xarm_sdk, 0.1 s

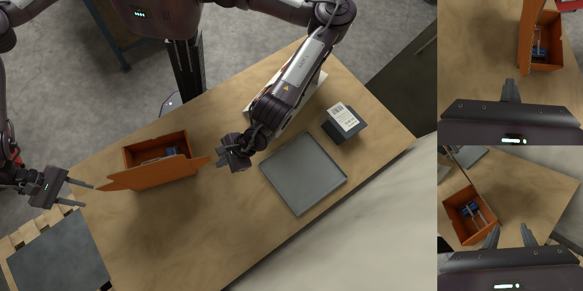R 695 -121 1083, 6 65 -76, 99 -13 -4, 45. L 534 271 1065, 22 -45 -87, -90 -43 0, 0. Base. Camera 713 288 1786, -32 -4 -95, -15 99 1
right.set_servo_cartesian([695.2, -121.1, 1083.2, -177.1, -40.6, 80.6])
right.set_gripper_position(346)
left.set_servo_cartesian([534.0, 271.2, 1064.6, -179.8, -30.1, -64.5])
left.set_gripper_position(0)
base.move(0.0, 0.0, 0.0)

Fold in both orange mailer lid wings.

right.set_servo_cartesian([694.6, -122.1, 1083.3, -177.1, -40.5, 80.5])
left.set_servo_cartesian([534.5, 269.2, 1064.5, -179.9, -30.1, -64.5])
left.set_gripper_position(3)
base.move(0.1, 0.0, 0.0)
